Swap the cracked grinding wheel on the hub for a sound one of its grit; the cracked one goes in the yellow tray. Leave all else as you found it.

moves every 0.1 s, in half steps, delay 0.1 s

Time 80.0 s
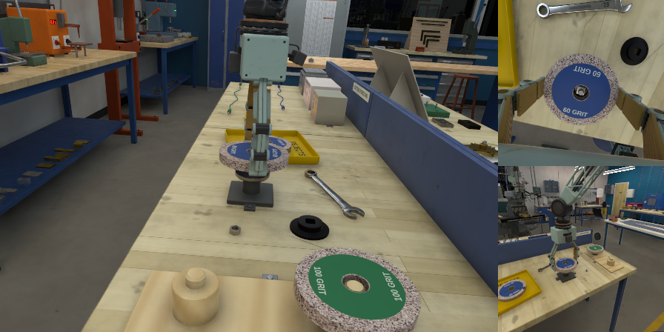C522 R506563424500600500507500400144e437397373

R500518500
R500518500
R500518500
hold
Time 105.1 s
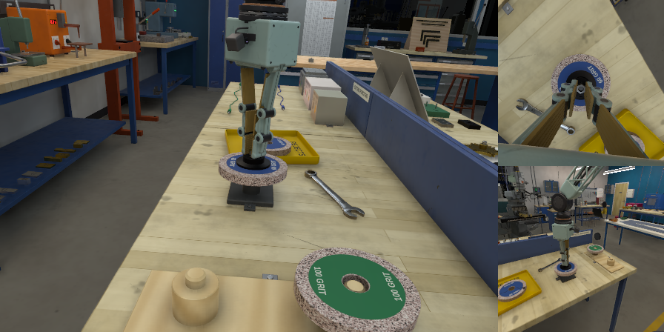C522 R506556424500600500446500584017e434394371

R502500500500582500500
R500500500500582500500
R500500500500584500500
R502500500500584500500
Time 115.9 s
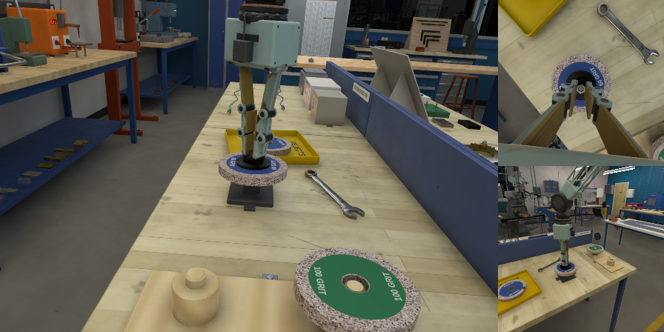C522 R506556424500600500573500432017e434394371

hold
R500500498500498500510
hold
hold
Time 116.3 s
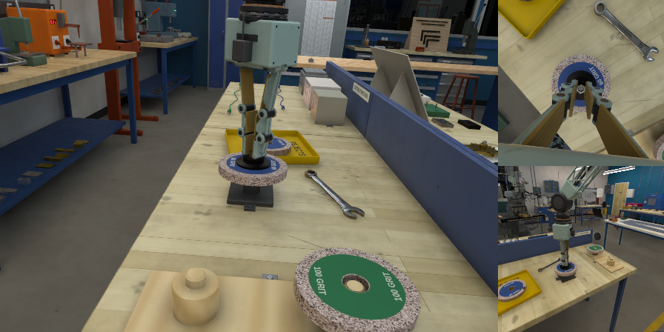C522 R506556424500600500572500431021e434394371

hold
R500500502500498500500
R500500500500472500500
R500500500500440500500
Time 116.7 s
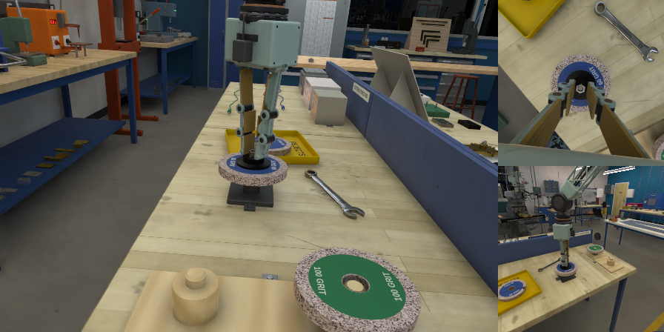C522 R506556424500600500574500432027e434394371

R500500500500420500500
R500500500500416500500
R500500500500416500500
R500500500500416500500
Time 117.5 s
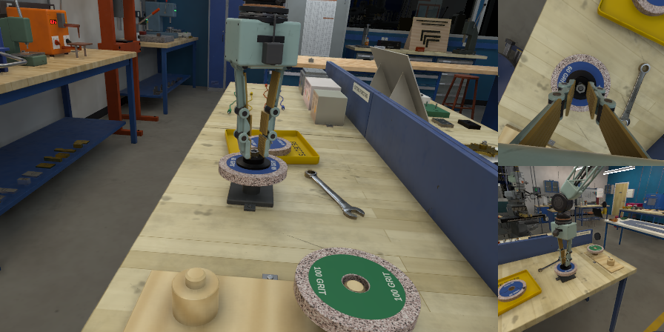C522 R506556424500600500590500544027e434394371

R500500500500416500500
R500500500500418500500
R500500500500418500500
R500500500500416500500
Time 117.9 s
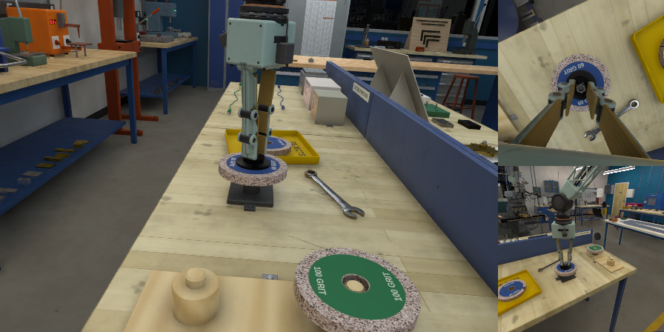C522 R506556424500600500548500588027e434394371

R500500500498418500500
R500500500498418500500
R500500500500416500500
R500500500500416500500
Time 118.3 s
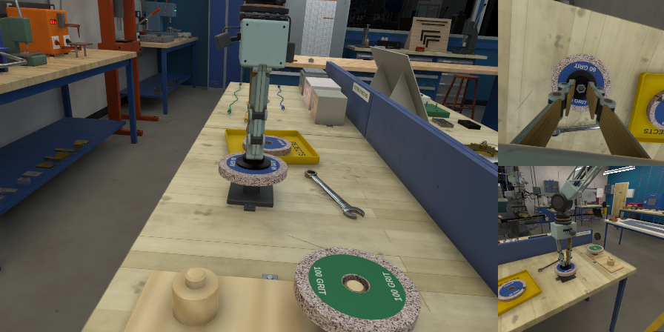C522 R506556424500600500480500598027e434394371

R500500500500418500500
R500500500500418500500
R500500500500418500500
R500500500500418500500
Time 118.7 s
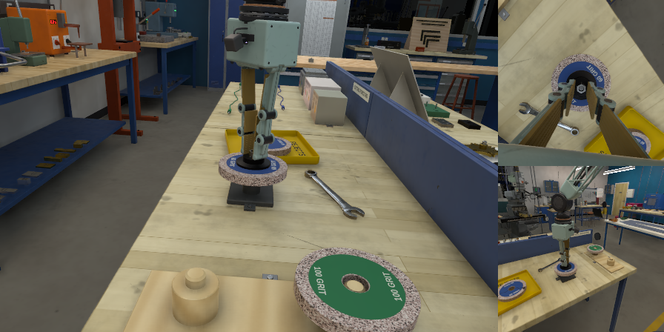C522 R506556424500600500427500569027e434394371

R500500500500418500500
R500500500500416500500
R500498500500416500500
R500500500500418500500
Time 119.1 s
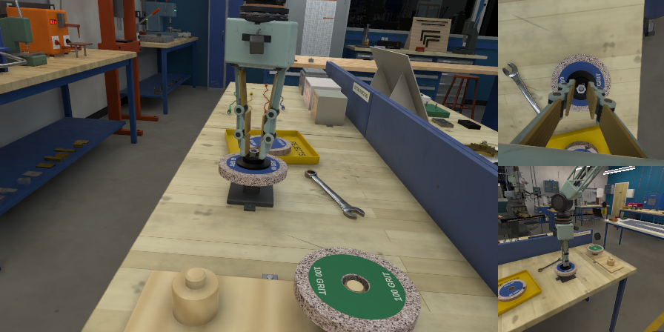C522 R506556424500600500402500521027e434394371

R500500500500418500500
R500500500500418500500
R500500500500418500500
R500500500500416500500
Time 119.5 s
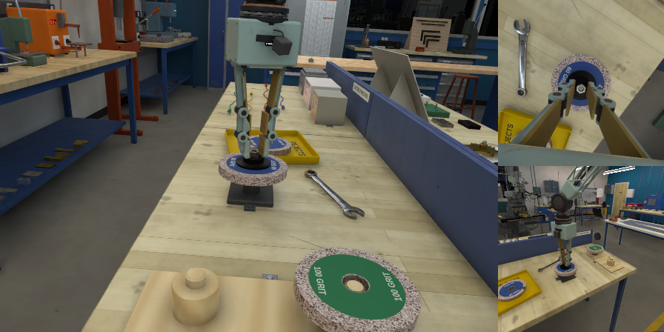C522 R506556424500600500408500461027e434394371

R500500500500416500500
R500500500500418500500
R500500500500422500500
R500500500500428500500
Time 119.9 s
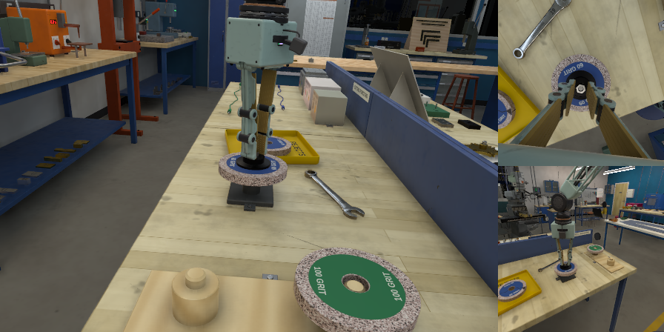C522 R506556424500600500453500412027e434394371

R500500500500446500500
R500500500500474500500
hold
hold
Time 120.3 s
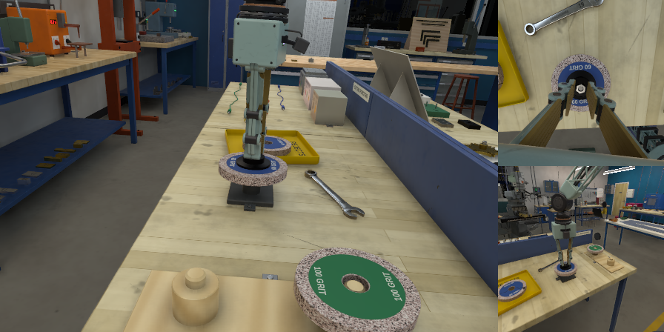C522 R506556424500600500477500403027e434394371

R500500500500500500473
hold
hold
hold
hold
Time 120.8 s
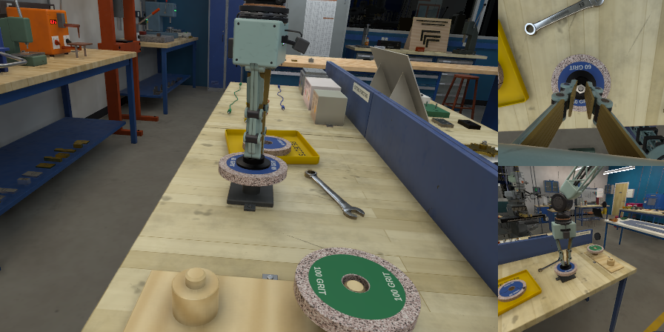C522 R506556424500600500477500403018e434394371

hold
R500500500500516500500
R500500500500548500500
R500500500500574500500
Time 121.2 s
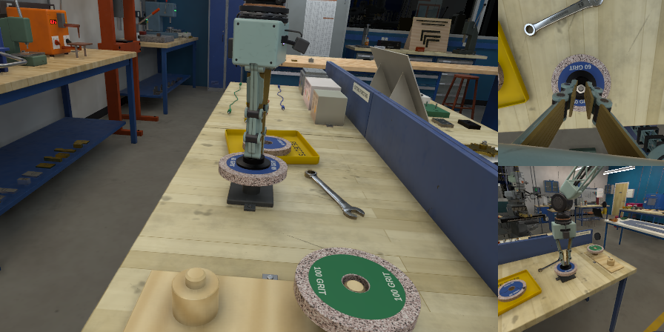C522 R506556424500600500473500404017e434394371

R500500500500584500500
R500500500500584500500
R500500500500584500500
R500500500500582500500
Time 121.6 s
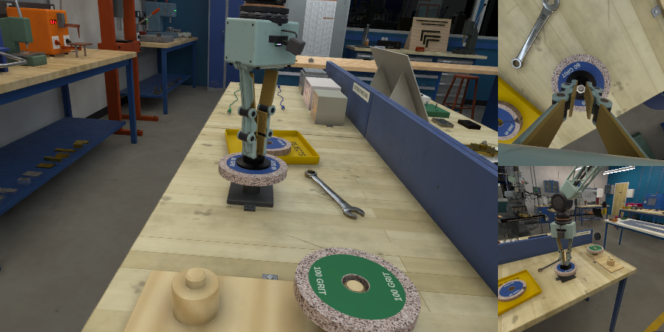C522 R506556424500600500419500441017e434394371

R500500500500582500500
R500500500500584500500
R500500500500584500500
R500500500500584500500
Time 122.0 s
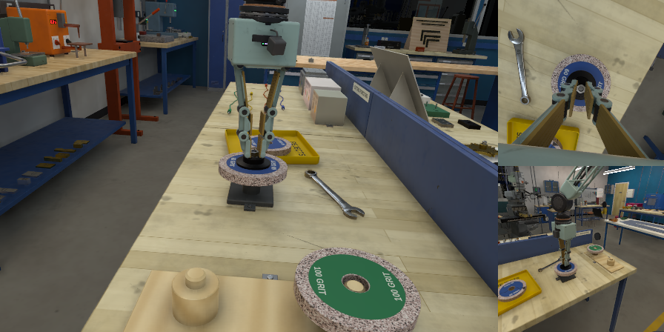C522 R506556424500600500400500491017e434394371

R500500500500582500500
R500500500500582500500
R500500500500584500500
R502500500500584500500
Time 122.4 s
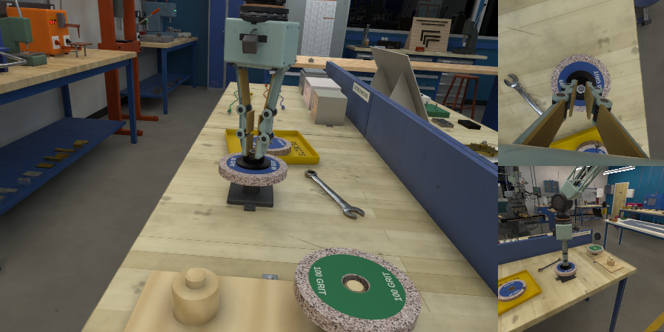C522 R506556424500600500413500550017e434394371

R502500500500584500500
R502500500500582500500
R502500500500582500500
R502500500500584500500
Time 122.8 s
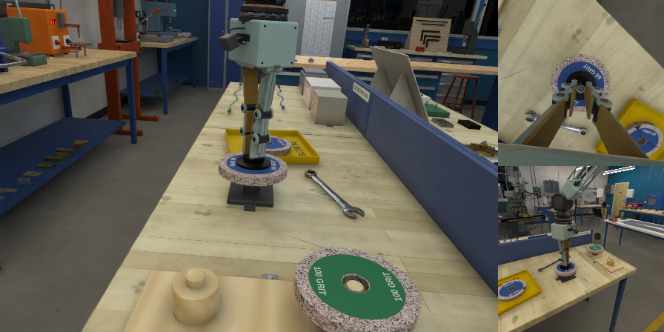C522 R506556424500600500459500591017e434394371

R502500500500584500500
R502500500500584500500
R502500500500582500500
R502500500500582500500
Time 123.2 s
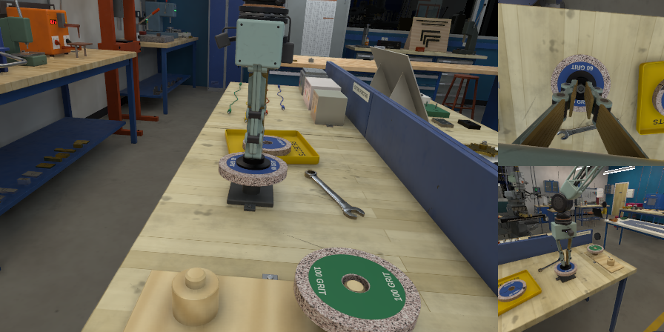C522 R506556424500600500520500598017e434394371

R502500500500582500500
R502500498500574500500
R502500498500562500500
R500500498500550500500
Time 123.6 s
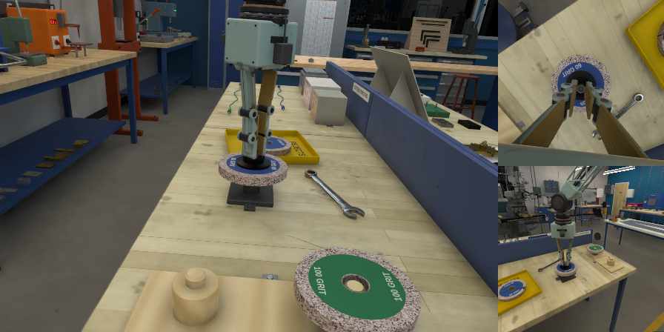C522 R506556424500600500569500572017e434394371

R500500500500544500500
R500500500500530498500
hold
R500500500500508500500
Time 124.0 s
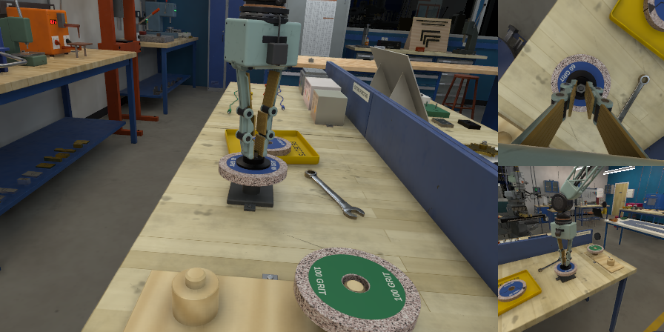C522 R506556424500600500586500552019e434394371

hold
R500500500500506500512
hold
hold
hold
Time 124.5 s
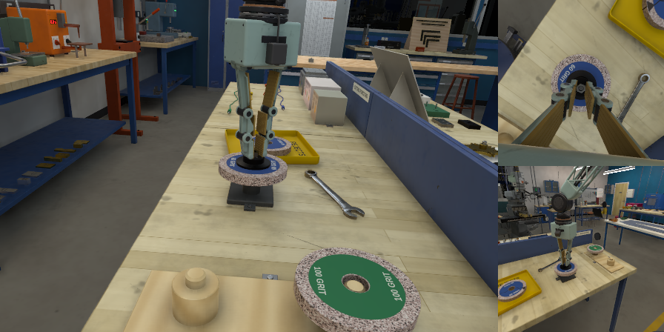C522 R506556424500600500586500551019e434394371

hold
hold
R500498500500502500539
R500482500
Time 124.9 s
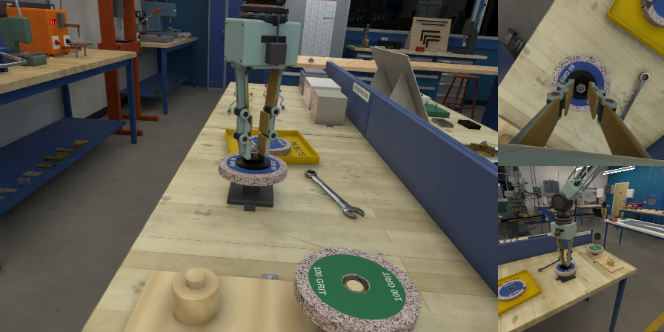C522 R506556424500600500587500549031e434394371

R500458500
R500428500
R500408500
R500404500
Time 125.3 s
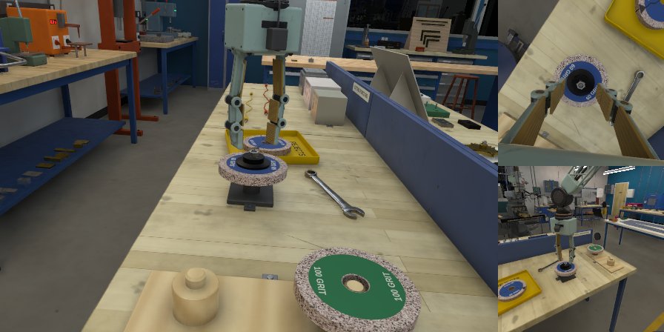C522 R506548424500600500588500548070e431390369

R500410500
R500430500
R500454500
R502478502
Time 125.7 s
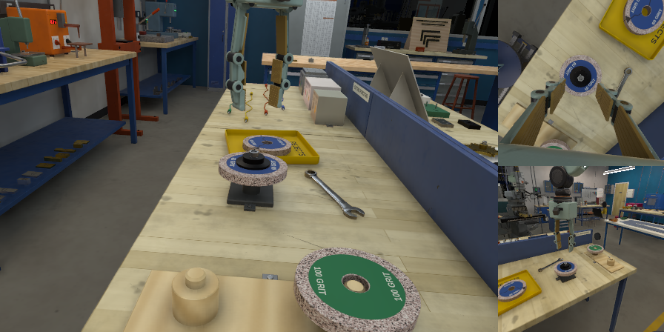C522 R506529424501600501588499548070e424382364

hold
hold
hold
hold
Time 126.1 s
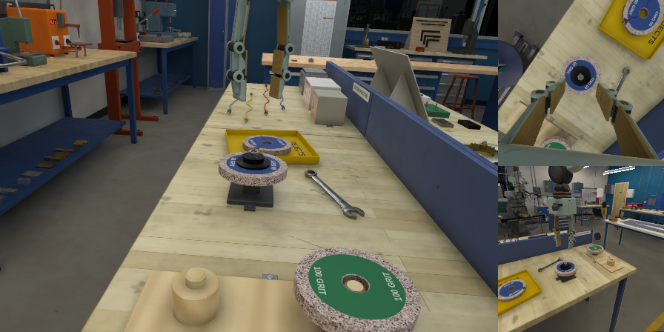C522 R506526424500600500588500548070e423382363

hold
hold
hold
hold
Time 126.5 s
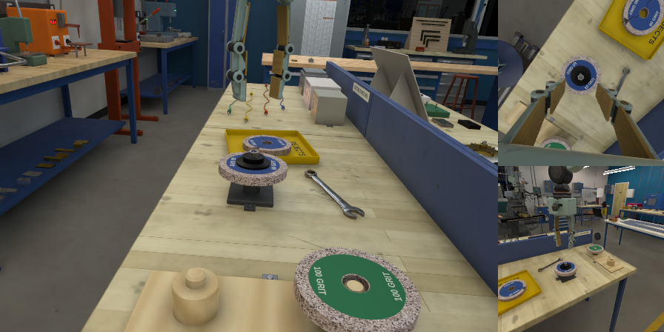C522 R506526424500600500588500548070e424382363

hold
hold
hold
hold
